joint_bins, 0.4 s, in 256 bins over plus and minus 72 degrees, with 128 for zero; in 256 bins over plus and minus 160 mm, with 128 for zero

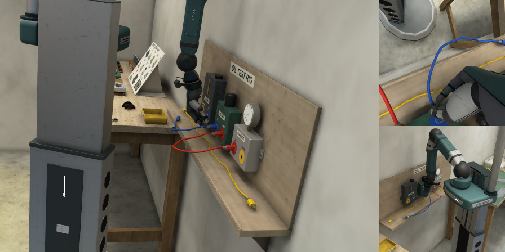R joints 83 56 125 -23 -129, 80 -432 94, -38 -71 -59, 58 32 -75, 3, tips 16 34 124, 16 60 125, 7 43 71. Torso joints 938. Base. Camera -1409 -560 584, 94 12 -32, 17 -98 13

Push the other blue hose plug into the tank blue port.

121 127 137 113 168 18 128 128 128 127 128 127 128 128 129 128 128 128 128
